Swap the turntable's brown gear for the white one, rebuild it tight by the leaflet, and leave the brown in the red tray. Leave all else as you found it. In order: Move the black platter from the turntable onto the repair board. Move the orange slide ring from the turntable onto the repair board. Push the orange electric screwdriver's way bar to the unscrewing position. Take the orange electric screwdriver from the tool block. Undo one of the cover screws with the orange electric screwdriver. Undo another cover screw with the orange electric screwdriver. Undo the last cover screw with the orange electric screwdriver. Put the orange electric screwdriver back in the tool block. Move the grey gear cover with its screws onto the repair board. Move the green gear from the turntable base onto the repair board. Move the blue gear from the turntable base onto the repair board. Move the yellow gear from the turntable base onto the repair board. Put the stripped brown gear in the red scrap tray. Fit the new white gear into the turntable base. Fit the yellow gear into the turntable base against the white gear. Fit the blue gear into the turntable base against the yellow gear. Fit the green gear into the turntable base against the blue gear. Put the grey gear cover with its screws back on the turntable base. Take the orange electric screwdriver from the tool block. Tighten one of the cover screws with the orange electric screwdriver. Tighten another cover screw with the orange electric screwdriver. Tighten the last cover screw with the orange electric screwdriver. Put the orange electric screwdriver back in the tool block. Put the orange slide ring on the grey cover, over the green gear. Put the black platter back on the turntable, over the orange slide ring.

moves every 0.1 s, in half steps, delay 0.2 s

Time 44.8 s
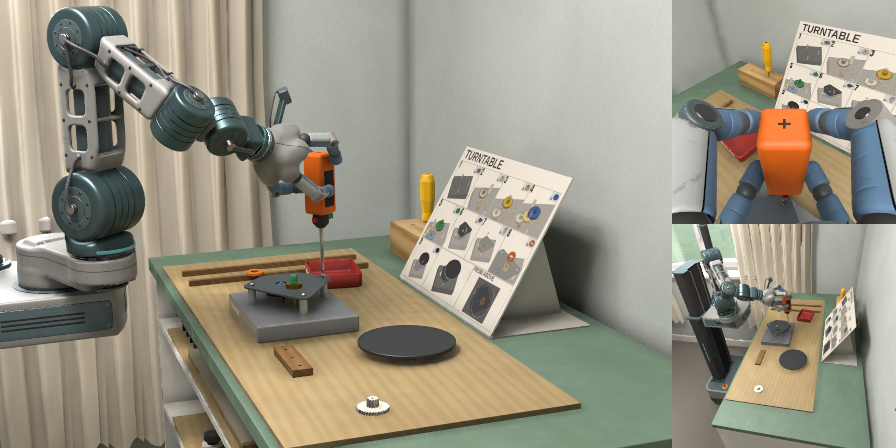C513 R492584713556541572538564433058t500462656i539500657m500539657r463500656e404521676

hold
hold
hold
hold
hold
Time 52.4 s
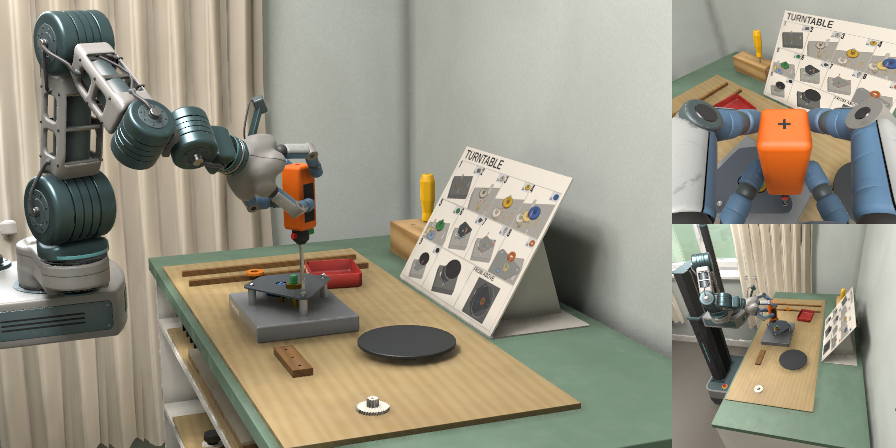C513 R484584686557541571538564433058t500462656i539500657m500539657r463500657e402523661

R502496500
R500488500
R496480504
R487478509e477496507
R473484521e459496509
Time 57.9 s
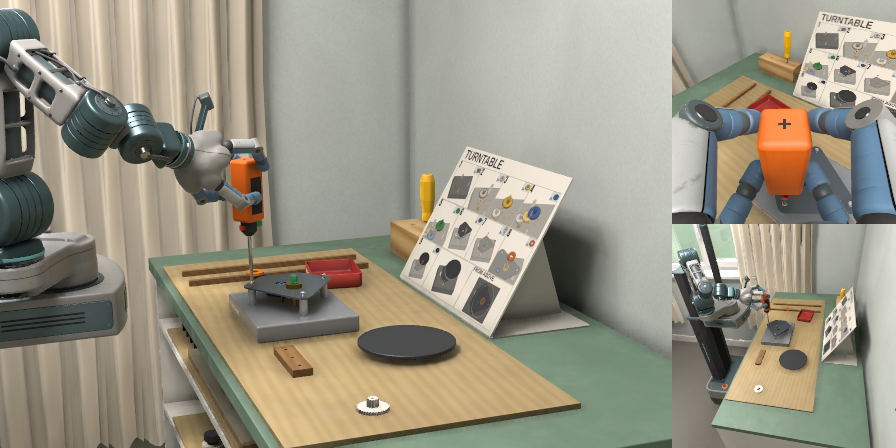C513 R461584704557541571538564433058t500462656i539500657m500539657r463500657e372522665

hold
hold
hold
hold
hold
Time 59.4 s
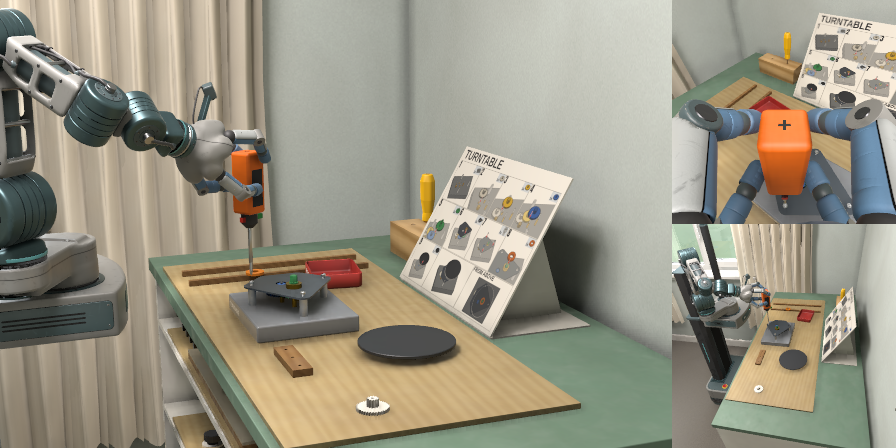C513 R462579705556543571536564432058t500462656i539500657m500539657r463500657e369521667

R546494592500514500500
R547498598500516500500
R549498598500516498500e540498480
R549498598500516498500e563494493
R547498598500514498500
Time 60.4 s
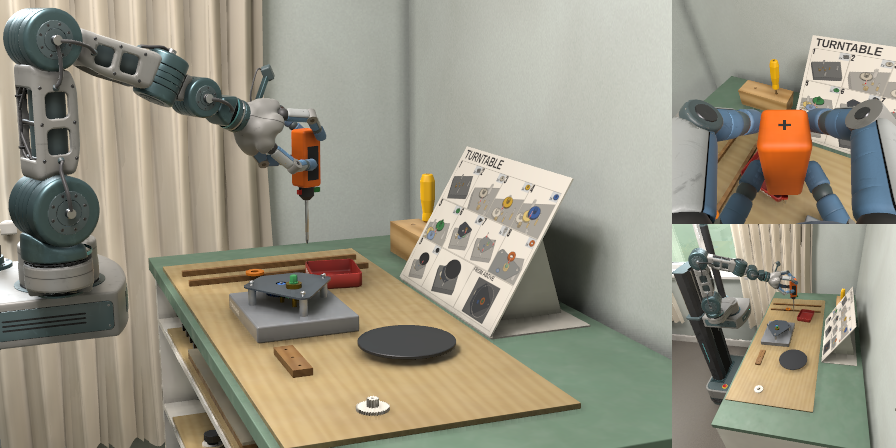C513 R488577753571543556519564426058t500462656i539500657m500539657r463500657e395522673

R551498598502516498500
R551498598500514498500
R551500598500514498500
R551500598500516498500
R549500600500516498500
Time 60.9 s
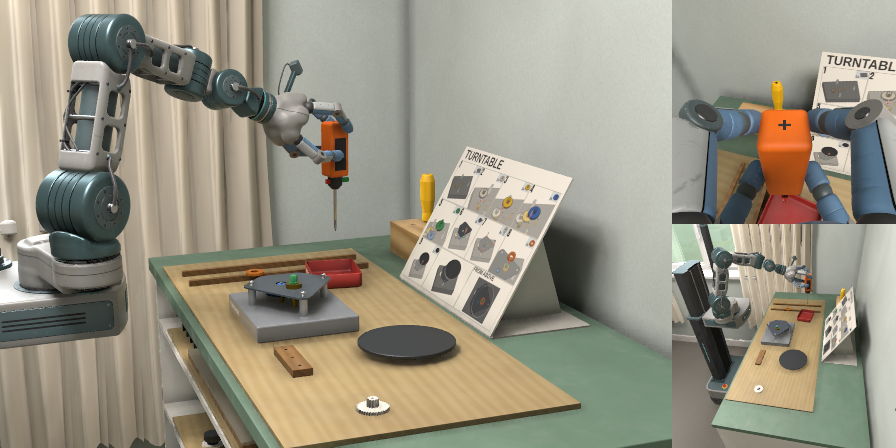C513 R502577778578543546509564424058t500462656i539500657m500539657r463500657e413527697

R551500600500516498500e550548614
R551500598500516498500
R554500595500514498500
R556500597500514498500
R560502593500512498500
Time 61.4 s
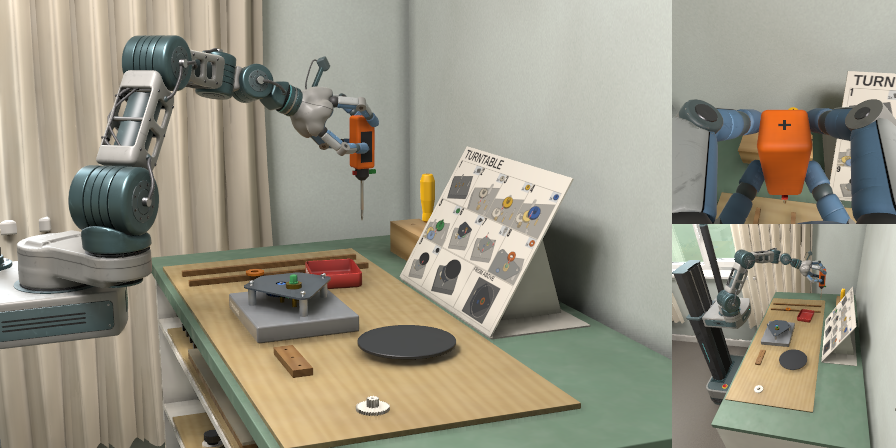C513 R515577802583543536499564423058t500462656i539500657m500539657r463500657e425536721

R562504589500510498500
R570508572
R572512554
R563518531
R547522515
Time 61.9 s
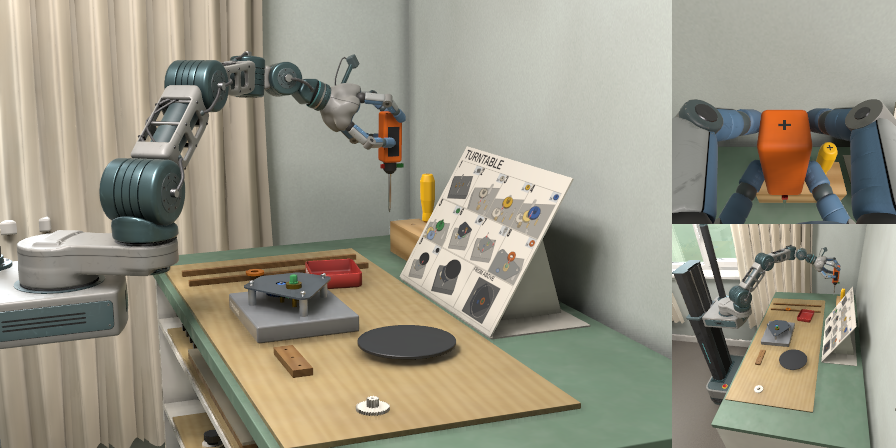C513 R533579826586544527492564423058t500462656i539500657m500539657r463500657e440551754

R525522507
R512520501
R502512500
hold
hold
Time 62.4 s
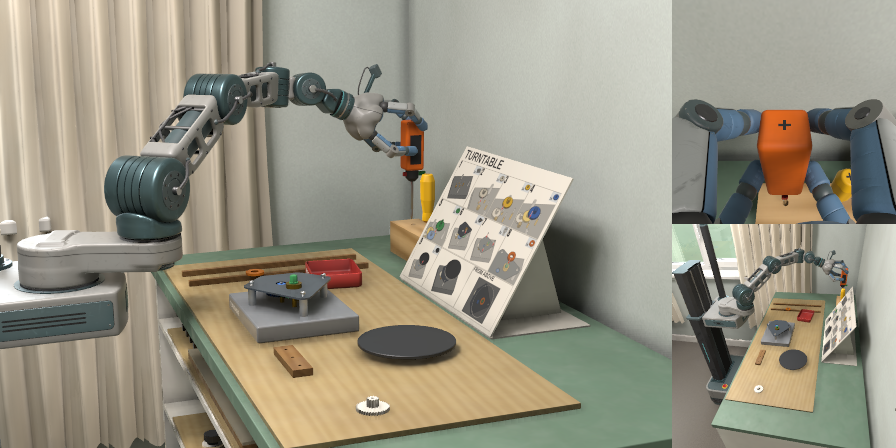C513 R542585830586543528492564424058t500462656i539500657m500539657r463500657e444555757

hold
R500504498
R500508498500502500500
R500516498
R500522498
R500532498
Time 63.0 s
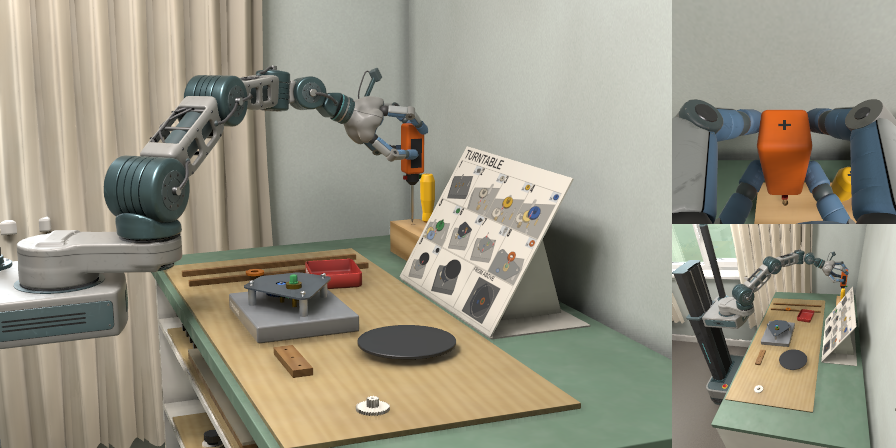C513 R542586830586543527492564424058t500462656i539500657m500539657r463500657e444556758

R500538498
R498542500
R498540500
R498534500
R498530500
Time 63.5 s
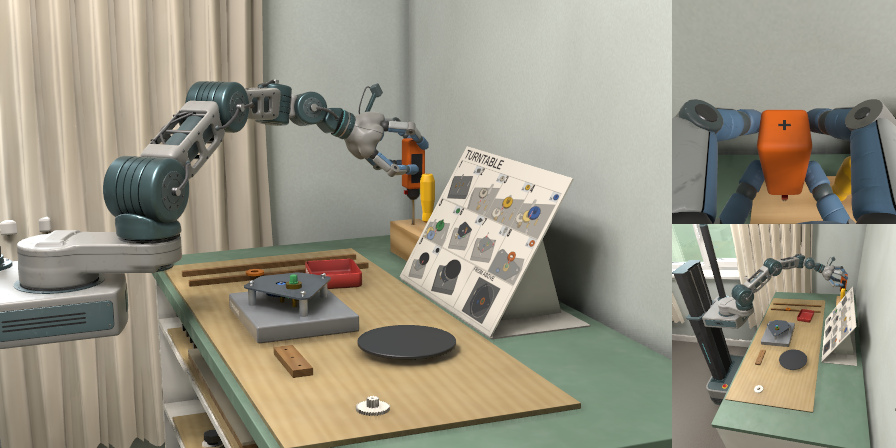C513 R542595830586543527492564424058t500462656i539500657m500539657r463500657e444559758

R498520500
R500514500
R500506500
hold
hold
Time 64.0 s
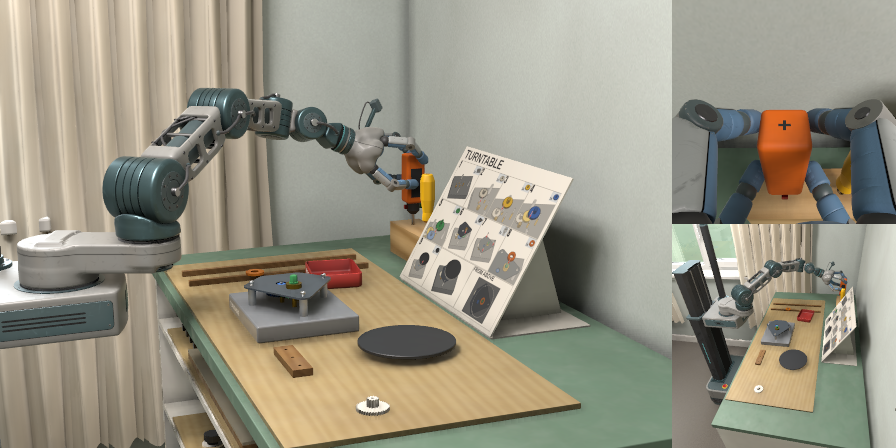C513 R542603830586543527492564424058t500462656i539500657m500539657r463500657e445562758

R500500498t500510497i484500495m500483495r516500495
Rt500499500i500500501m500500499r501500500
Rt500498500i502500500m500502500r498500500
Rt500496500i504500500m500504500r496500500
Rt500490500i510500499m500510500r489500500
Rt500487501i512500500m500511500r486500500
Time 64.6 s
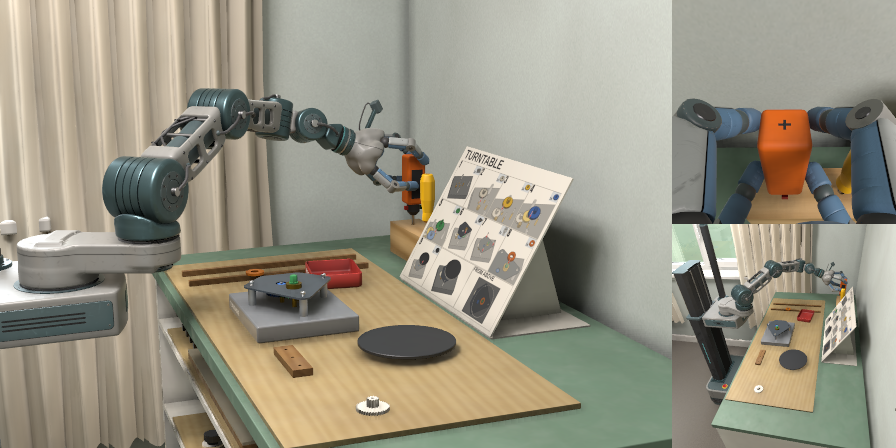C513 R542603830586543527492564424064t500459656i542500657m500542657r460500657e445562758

Rt500491501i508500500
Rt500497500i503500500m500503500r496500500
hold
Rt500501500m500499500
R488494497t500488500i513500500m500512500r488500500
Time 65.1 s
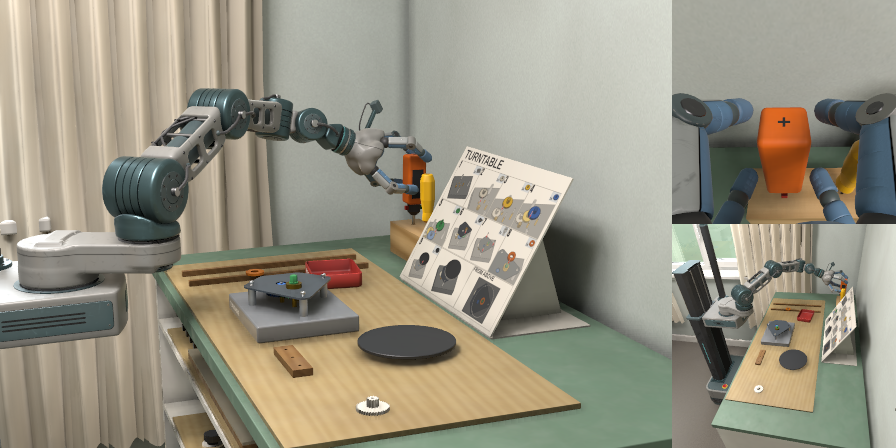C513 R542603829586543527492564424085t500448657i552500657m500552657r448500657e445562758

R469484490t500476500i524500500m500524500r476500500e482492484
R446472482t500474500i529500500m500530500r471500500e467480470
R429466472t500481500i521500500r479500500e456460461
R426468464488496501500t500490500e455450455
R435478452468488502500
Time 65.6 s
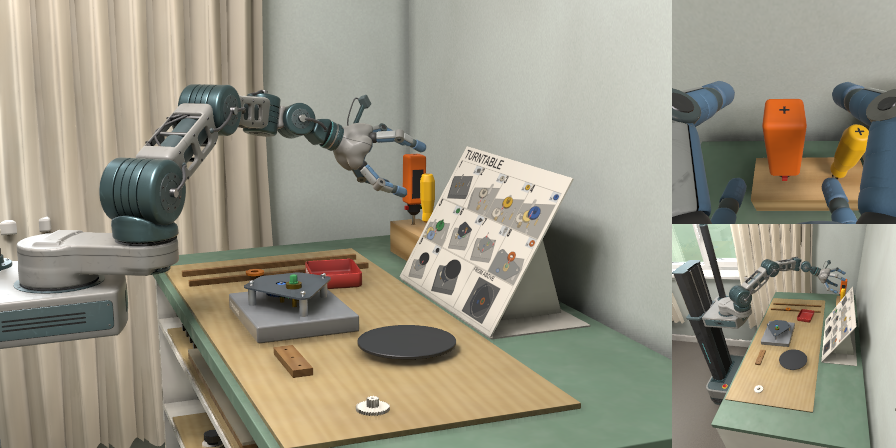C513 R532598826586542527493564424140t500421658i579500658m500580658r421500658e439557753

R448490444451482503500
R459500439445478504500
R465506436445474506500
R469508432445472506500
R473512433447470508500
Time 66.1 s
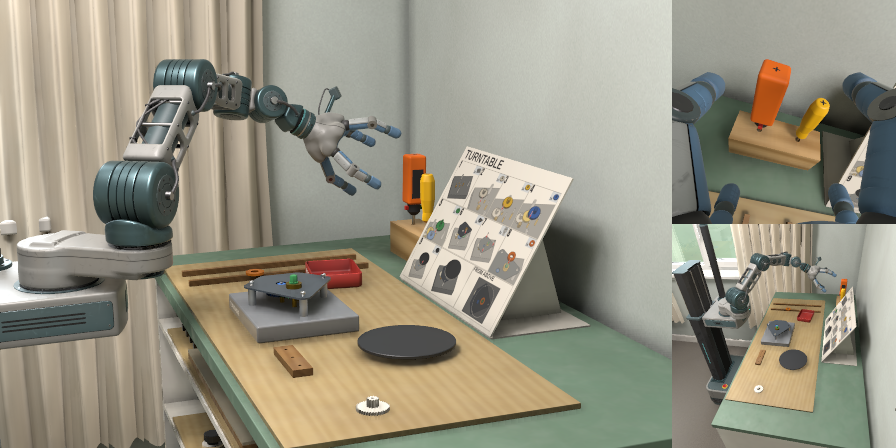C513 R517596812581554523507530405148t500416658i583500658m500583658r417500658e431544740

R475514433447470508500
R476514431449468508500
R476514429451466511500
R478514429453464511500
R478514431454462513500
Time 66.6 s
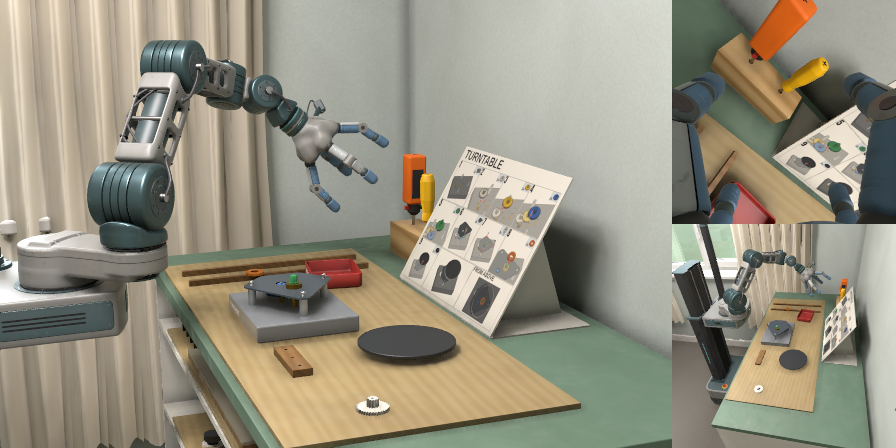C513 R510599794571568516535486407148t500416658i584500658m500583658r417500658e429536728

R476514431456460513500
R478514429458460513500
R478512431460458514500
R478512431462458514500
R476510429464456514500
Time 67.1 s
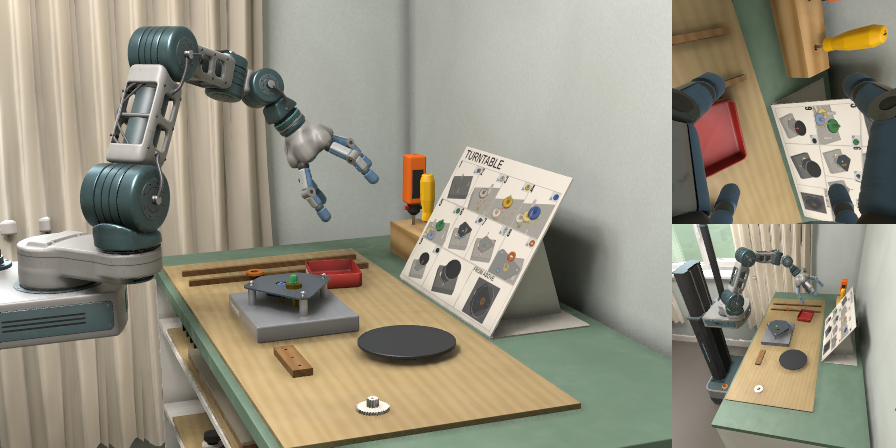C513 R503603775558581511567460438148t500416658i584500658m500584658r417500658e426530715

R478510429466456516500
R478510431468454517500
R478510431470452517500
R478508429472452517500
R478506429474452517500
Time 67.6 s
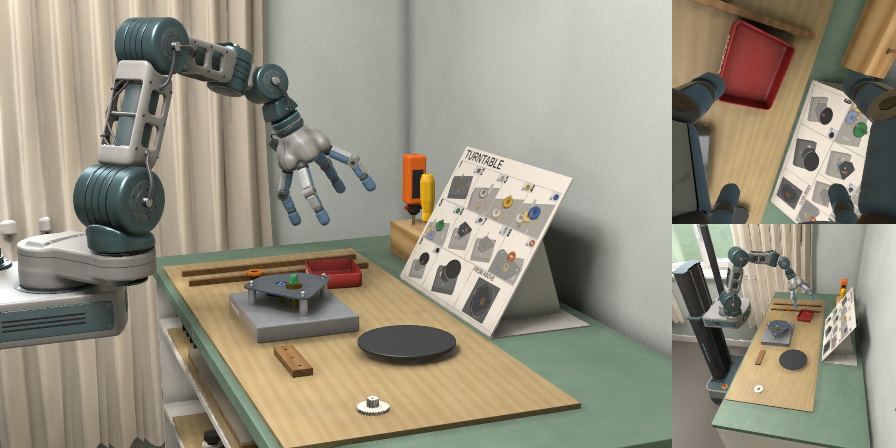C513 R496606757543590506590458485148t500416658i584500658m500584658r417500658e423526702

R478506431476450517500
R476506431478448518500
R476506431480448518500
R478506431484448520500
R478506429486448521500
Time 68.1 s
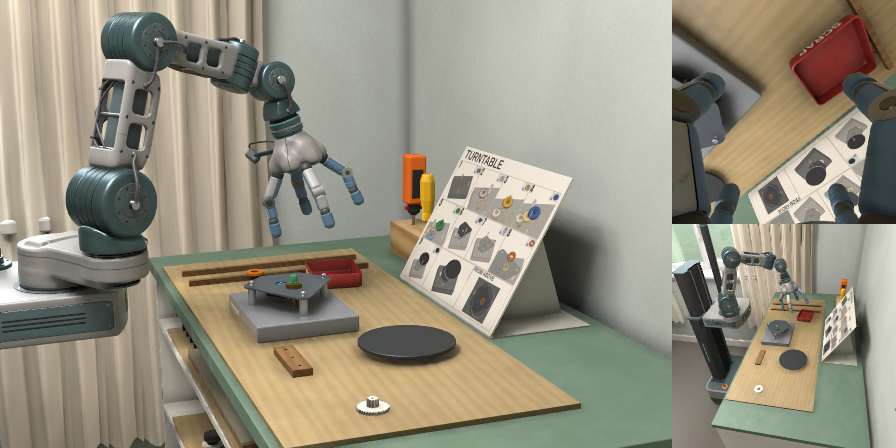C513 R490608740528596503591473531148t500416658i584500658m500584658r417500658e421524694

R478506429488448519500
R476506431490448519500
R476508431492446519500
R477516433494450519500
R479526435496460516500
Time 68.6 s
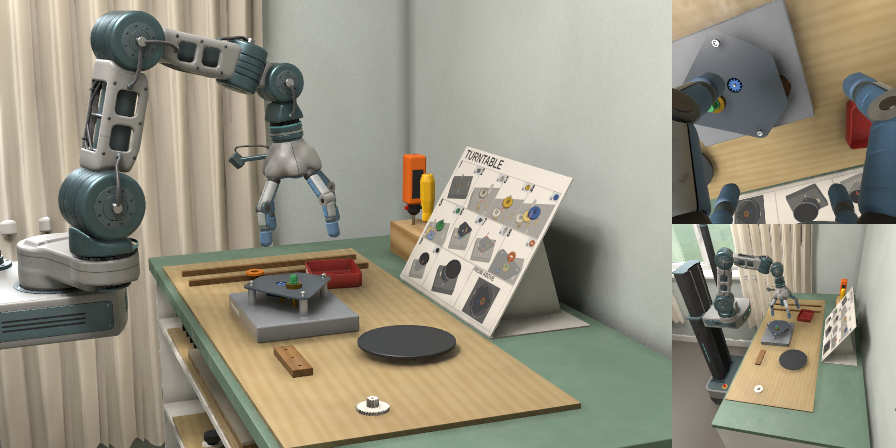C513 R482610720508600501564494577148t500416658i584500658m500584658r417500658e417523684

R484534448499474510500
R489542469500488504500
R495536487
R498518498
hold
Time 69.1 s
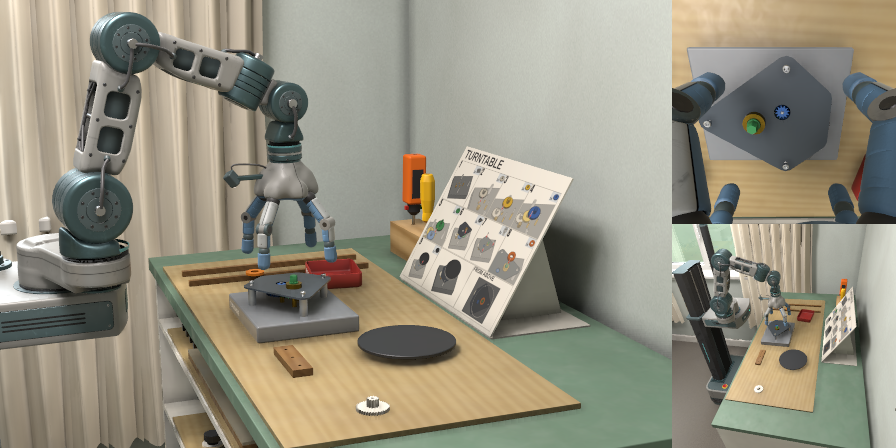C513 R478619708500600501546499589148t500416658i584500658m500584658r417500658e418524681

hold
R498524498
R498544498e516512504
R498548498e518514504
R500538498500500500500t500501500
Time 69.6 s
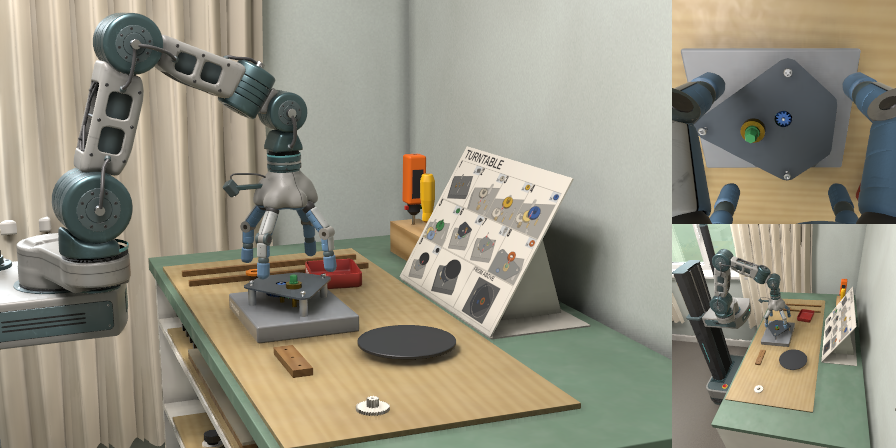C513 R478622708500600500546500589148t500416658i584500658m500584658r417500658e418524682

R500528500t500506501i492500502m500491502r508500502
R500520500t500502500i497500500m500497500r502500500
R498510500t500506501i489500502m500489502r511500502
Rt500499499i502500499m500502499r498500499
Ri503500499
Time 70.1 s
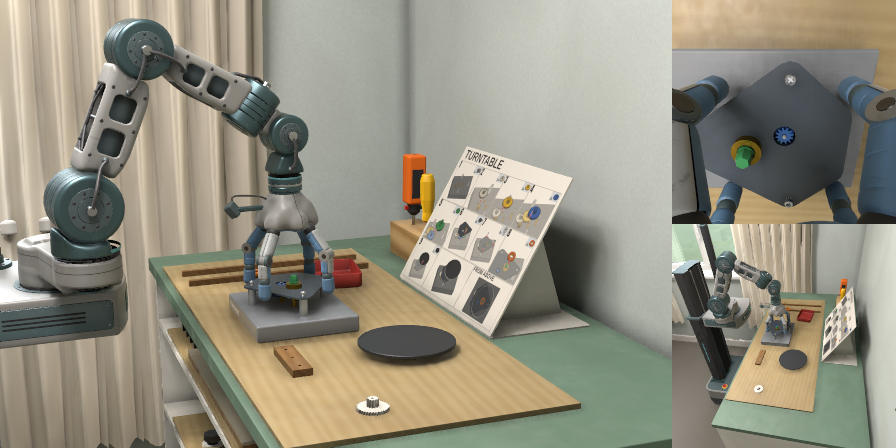C513 R478631708500600500546500589138t500421658i578500659m500578659r422500659e422527683

Rt500504500i499500499
Rt500511500i490500499
hold
Rt500503500i495500501m500490501r510500501
Rt500510501i483500502m500476502r524500502
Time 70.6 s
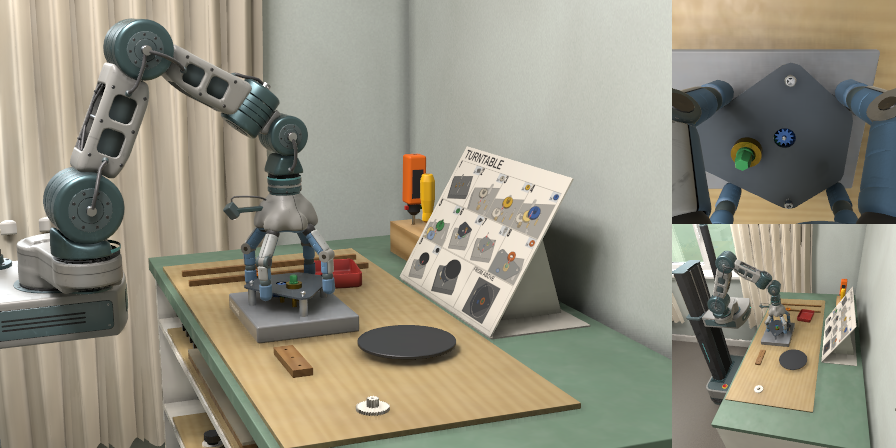C513 R478631708500600500546500589134t500427658i574500658m500580658r419500658e422527683

Rt500519501i469500500m500464500r536500500
Rt500522501i466500499m500465500r535500500
hold
Rt500521500i467499499
R500496500i467499499r534499500
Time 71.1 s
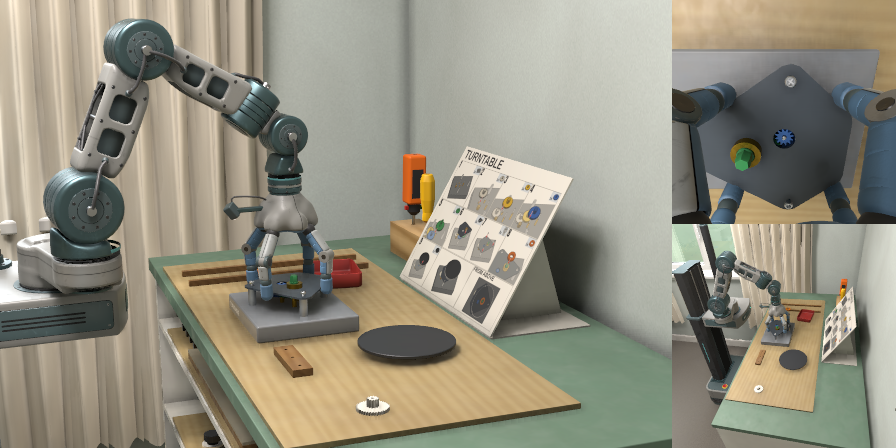C513 R478631708500600500546500589128t500428658i572500658m500576658r424500658e422527683

R502492500i467499499m501466500r534499500
R502492500
R500494500i467499499m501466500r534499500
R500494500i467498499m501466500r534498500
R500494500i467498499m501466500r534498500
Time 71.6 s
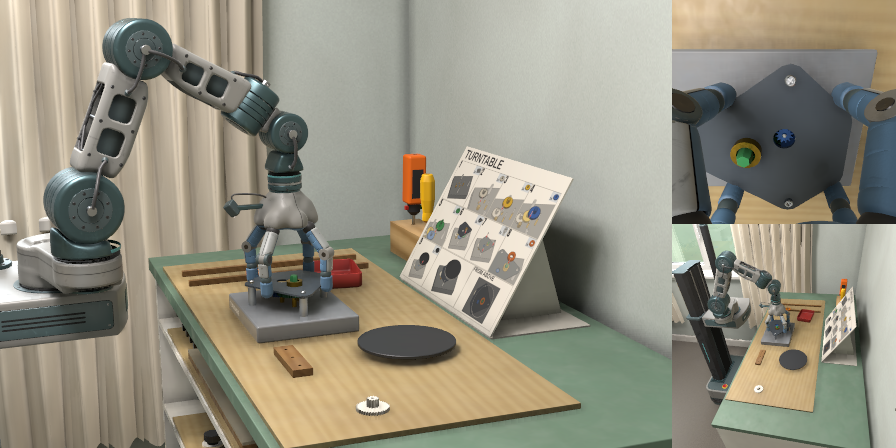C513 R478629708500600500546500589128t500428658i572500658m500576658r424500658e421526683

R502494500i467498499m501466500r534498500
Ri467498499m502466500r534498500
R500498500i467498499m502466500r534498500
R500498500i467497499m502466500r534497500
Ri467497499m502466500r534497500
Ri467497499m502466500r534497500
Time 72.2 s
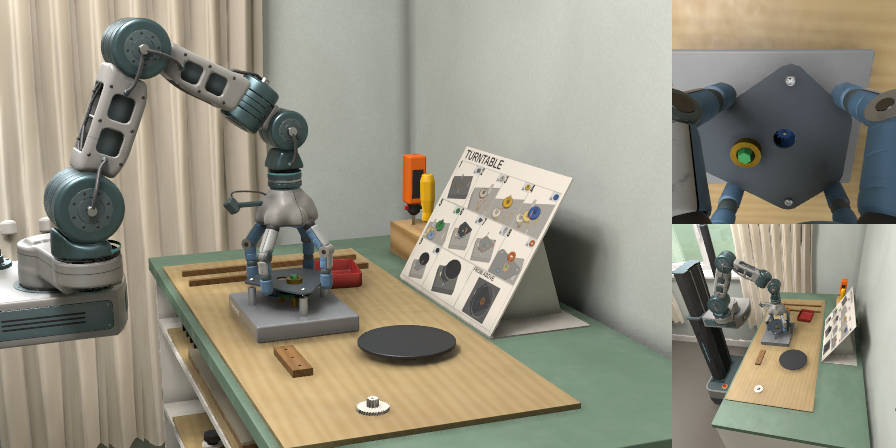C513 R478628708500600500546500589128t500428658i572500658m500576658r424500658e421526682

Ri467497499m502466500r534497500
R500492500i467497499m503466500r534497500
R500478500i467496499m503466500r534496500
R500462498i467496499m503466500r534496500
R500448496i467496499m503466500r534496500
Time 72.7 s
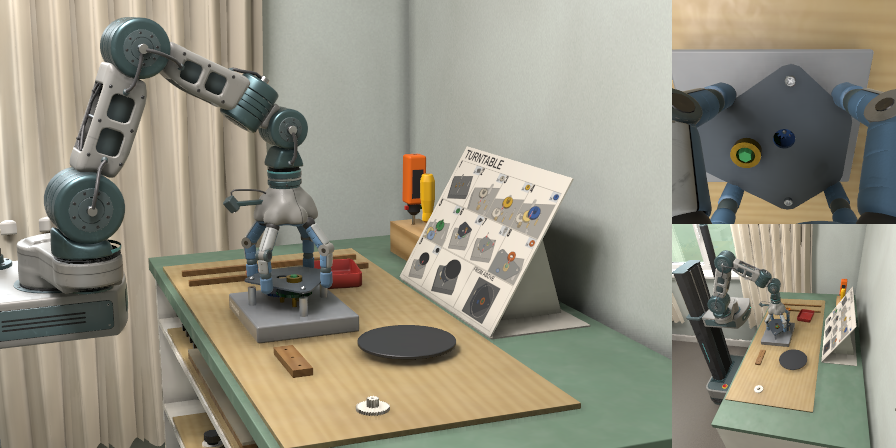C513 R478626708500600500546500589128t500428658i572500659m500576658r424500658e420526682

R502444482i467496499m503466500r534496500
R502454460i467496499m503466500r534496500
R502474432i467496498m503466500r534496500
R502496408t500522500i467496498m503467500r534496500
R504512396i467495498m503467500r533495500
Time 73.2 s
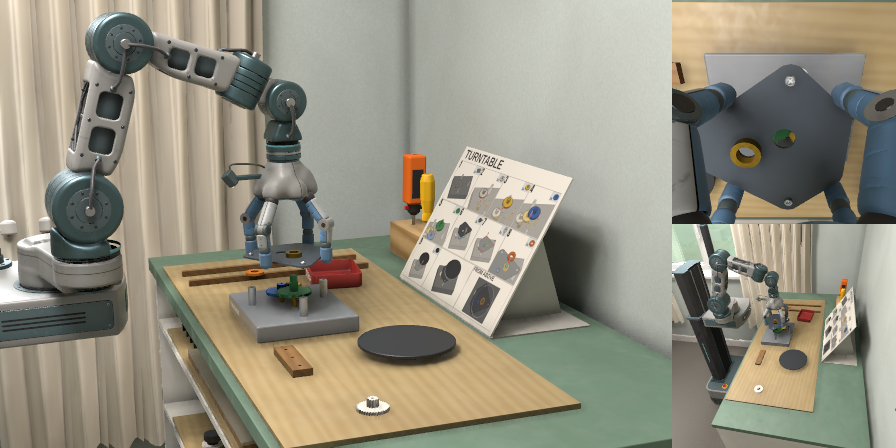C513 R478615702501600500546499589128t500428658i572500659m500576658r424500658e415524679

R506518392i466495498m503467500r533495500
R504520390i466495498m503467500r533495500
R504520390i466495498m503467500r533495500
R504522394i466495498m504467500r533495500
R503524400i466495498m504467500r533495500e510516467
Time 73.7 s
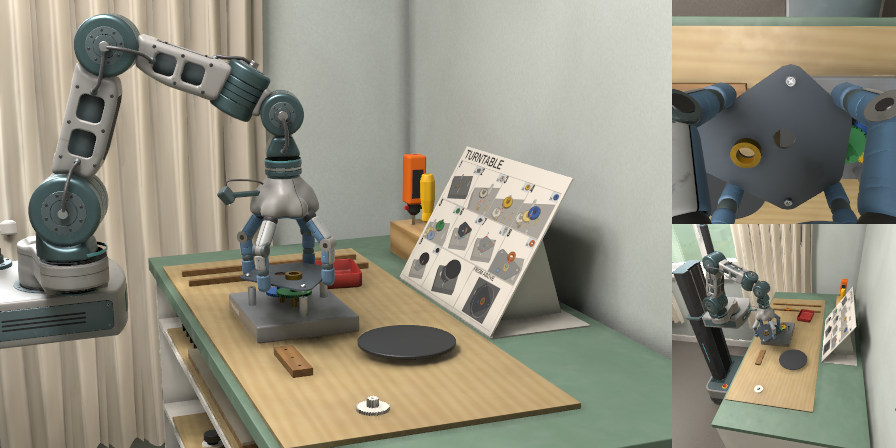C513 R479619671500600501546499589128t500428658i572500659m500576658r424500658e413525669

R503534420i466495498m504468500r533495500
R502548450i466495498m504468500r533495500
R502564478i466495498m504468500r533495500
R501574494i466495498m504468500r533495500
R498566498t501523500i466495498m504468500r533494500
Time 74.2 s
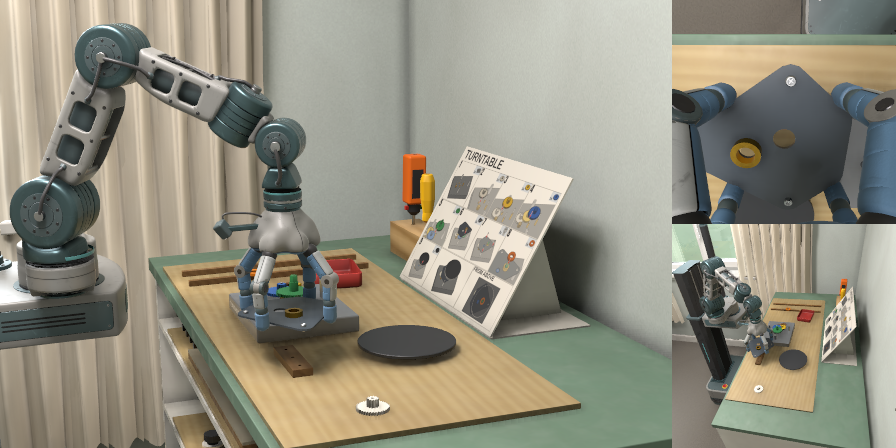C513 R479631653500600501546499589128t500428658i572500659m500576658r424500658e418529663

R500550500i466494498m504468500r532494500
R500534502i466494498m504468500r532494500
R500524502i465494498m504469500r532494500
R500514500i465494498m504469500r532494500
R500504500i465494498m504469500r532494500
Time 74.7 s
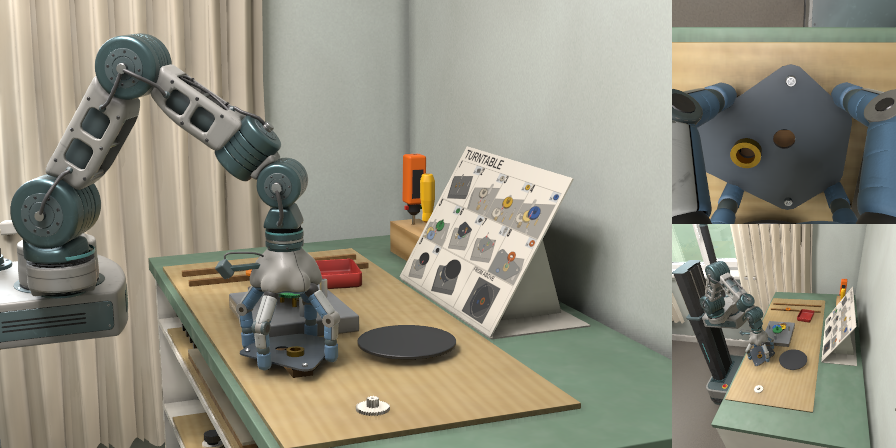C513 R479643653500600500546500589128t500429658i572500659m500576658r424500658e424532662

Ri465494498m504469500r532494500
Ri465494498m504469500r532494500
Ri465494498m504469500r532494500
R500502500t500518500i474496499m503477501r524496501
Rt500506501i491498501m501492501r508498501
Rt500499500i501500500m500501500r499500500
Rt500497500i503500500m500503500r497500500
Rt500495500i505500500m500504500r495500500
Rt500489500i510500500m500509500r491500500
Rt500491500m500506500r494500500
Ri505500499m500501500r499500500
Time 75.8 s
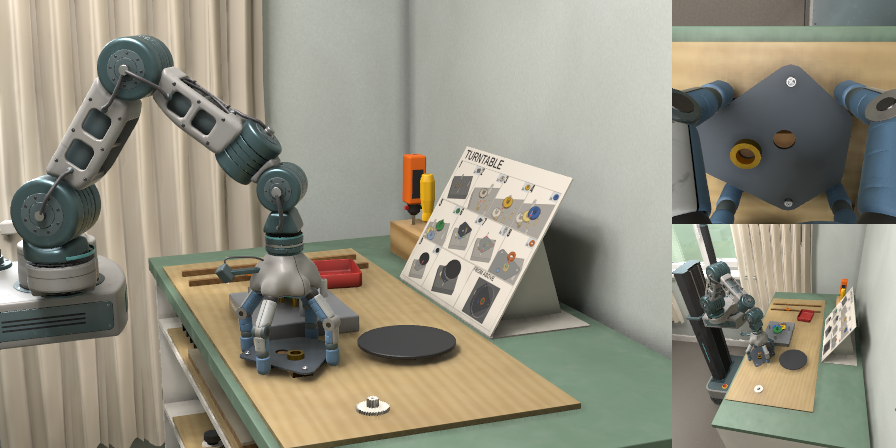C513 R479644653500600500546500589138t500424658i576500659m500580658r419500658e424533662

hold
hold
R500496500
R500478500i501500500
R500460500
R500454500
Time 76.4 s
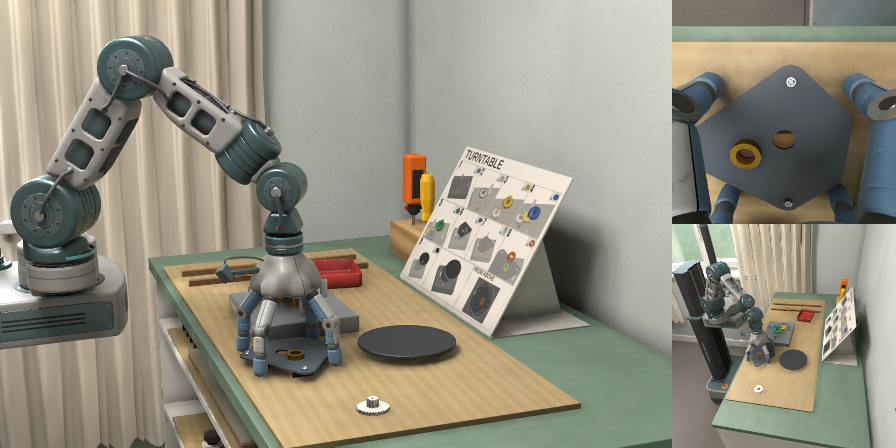C513 R479643653500600500546500589148t500416658i583500658m500583658r417500658e423532662

R500458502t500505500i494500500m500495500r504500500
R500466502t500511500i488500500m500489500r511500500
R499470506500496502500t500511500i489500500
R501474510t500510499i489500499m500490499r510500499
R502476516500496500500t500511500i489500500m500490500r510500500
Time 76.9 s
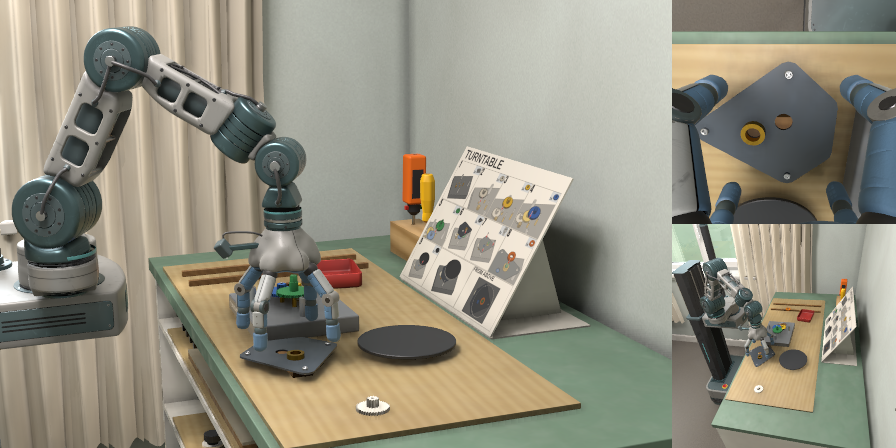C513 R479633653500600500546500589133t500424658i576500658m500576658r423500658e418529663

R500480522500496500500t500511500i488500500m500489500r511500500
R499484524500496500500t500512500i488500500m500488500r511500500
R501488526500496500500t500511500i488500500m500489500r511500500
R501490528500496500500t500512500i488500500m500489500r511500500
R501490528500496500500t500512500i488500500m500488500r512500500
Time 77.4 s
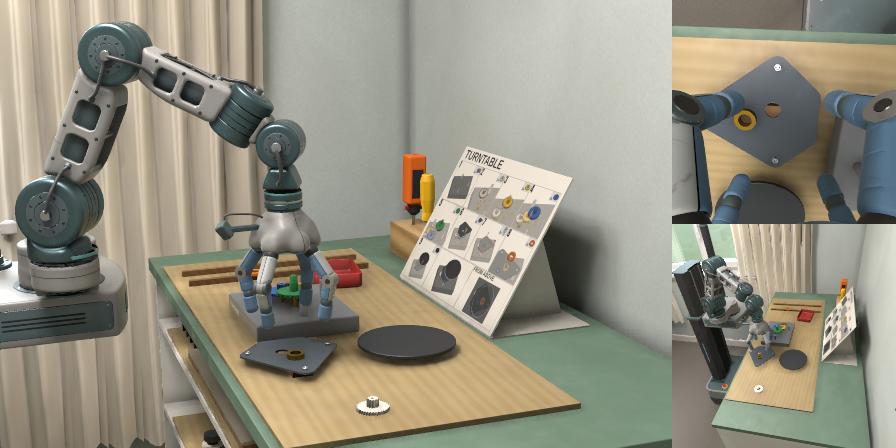C513 R479627658500600500543500590104t500439658i561500658m500562658r437500658e417527665

R501490528t500512500i488500500m500488500r512500500
R501490528500496500500t500512500i488500500m500488500r512500500
R499490528t500513500i488500500m500487500r513500500
R499490528500496500500t500513500i488500500m500487500r513500500
R501490528502496500500t500513500i488500500m500487500r513500500
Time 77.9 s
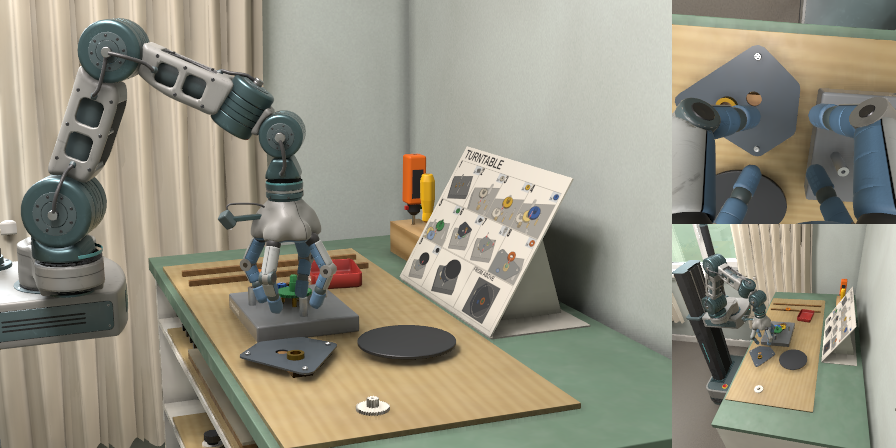C513 R480624666501600500539500592063t500461658i541500658m500543658r456500658e415526668

R501492528502496502500t500512500i487500500m500487500r513500500
R501492528500496502500t500506500i489500500m500488500r513500500
R501490528500496500500t500504500i494500500m500494500r507500500
R501490528500496500500t500502499i498500499m500497499r503500499
R499492528500496500500t500501500i498500500m500498500r502500500
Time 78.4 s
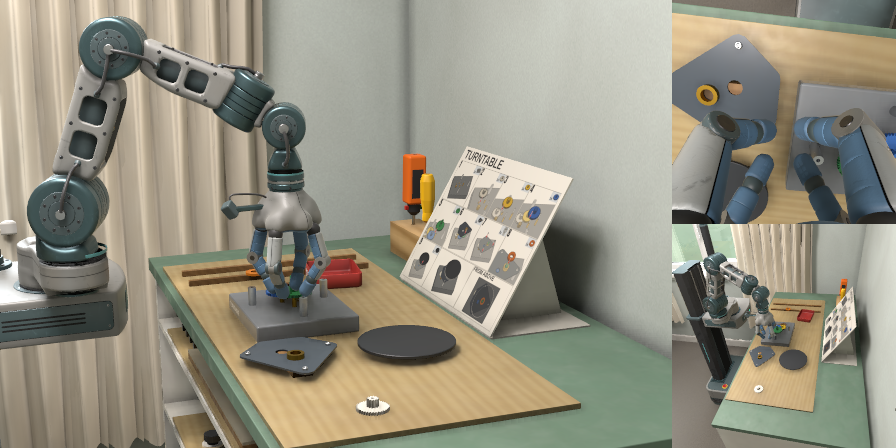C513 R480622673500600500536500593028t500477658i524500658m500524658r475500658e415525671

R501492528500496500500m500498500r502500500
R501492528i499500500m500499500
R501492528500496500500
R501492528
R499492528500496500500e500506502
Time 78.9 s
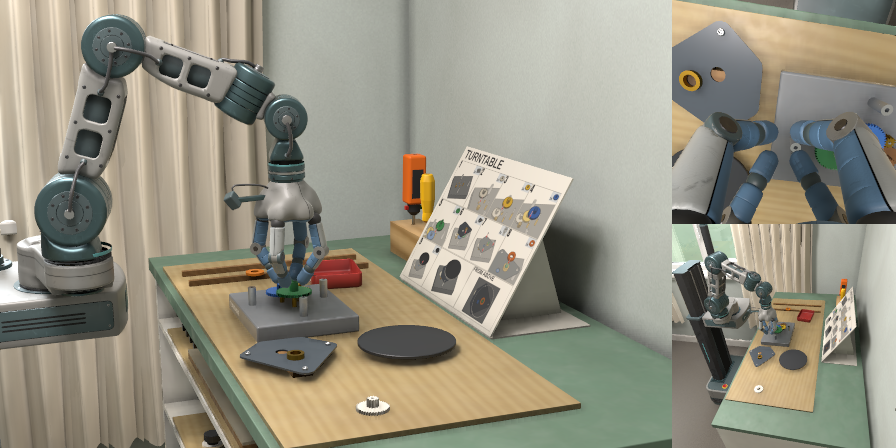C513 R480620680500600500533500594024t500479658i522500658m500521658r478500658e415525673

R499492528500496500500e500506502
R499494528502496500500e501500506
R503494530502496500500
R503494528500496500500
R499492528500496500500
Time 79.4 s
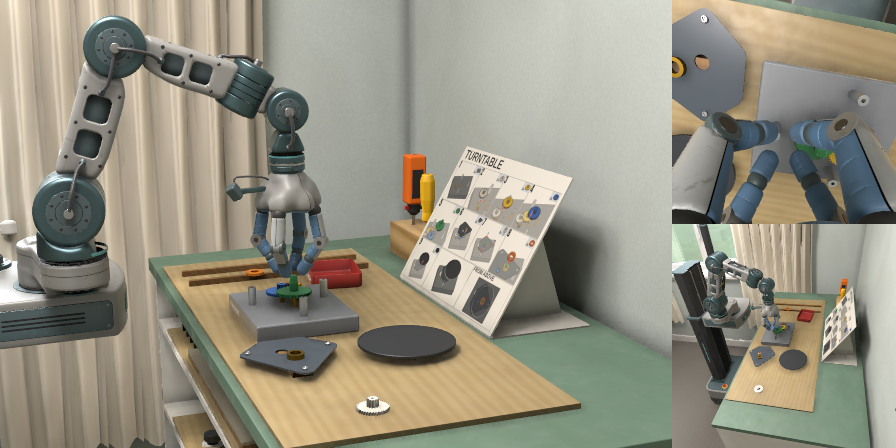C513 R480618689500600500530500596024t500479658i521500657m500521658r479500658e415525675

R499494530
R501496530500496500500
R501498528
R501506524500496500500
R500512520
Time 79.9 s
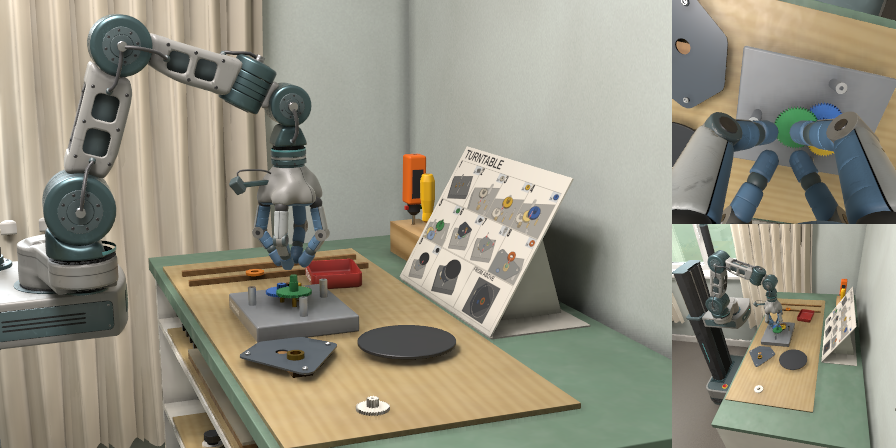C513 R480617695500600500527500596024t500479658i521500657m500521658r479500658e416525677

R501510512
hold
R500500500
hold
hold
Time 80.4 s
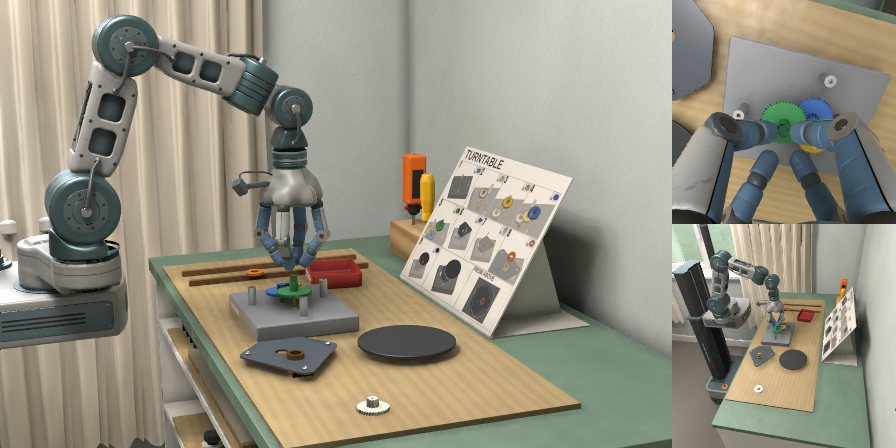C513 R480618700500600500525500597024t500479658i521500657m500521658r479500658e417525679

R500520500
R500540500
R500544500
R500534500
R500526500
R500518500
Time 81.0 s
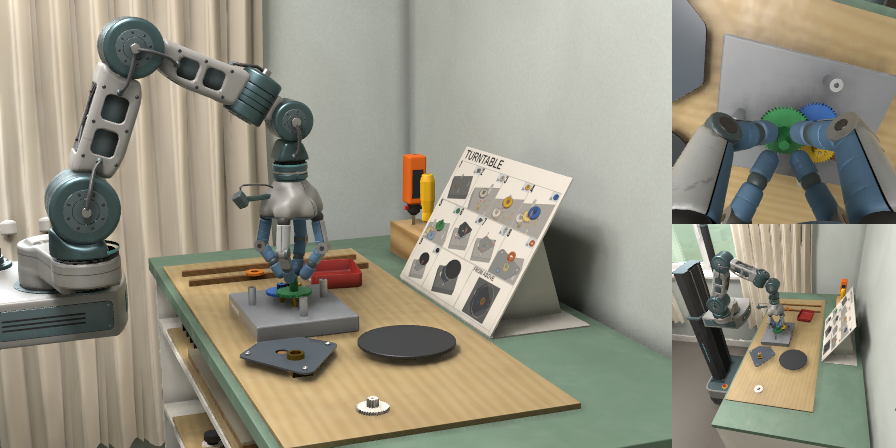C513 R480625700500600500525500597024t500479658i521500657m500521658r479500658e421526680

R500508500
R500502500
hold
Rt500506500i495500500m500495500r506500500
hold
